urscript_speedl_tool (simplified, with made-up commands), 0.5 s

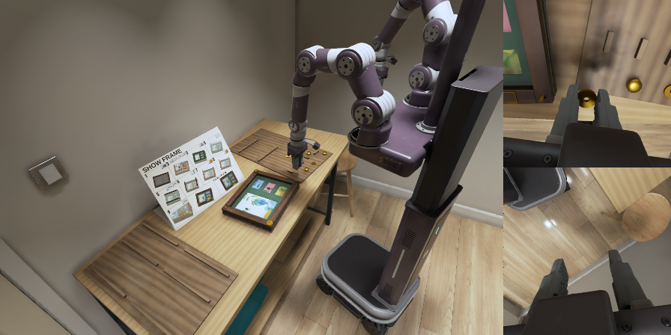R 546 553 1286, -1 100 0, -48 -1 87, 50. L 146 779 1030, 0 100 1, 66 -1 75, 22. Base. Camera 870, -6 60 80, 100 9 0

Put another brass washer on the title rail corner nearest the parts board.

right: speedl(in_tool([0.001, 0.000, 0.000, 0.00, 0.00, 0.00]), a=5)
right: rq_move(118)
left: speedl(in_tool([-0.031, -0.111, 0.017, 0.01, 0.00, -0.35]), a=5)
left: rq_move(212)
set_base([0.000, 0.000, 0.000])
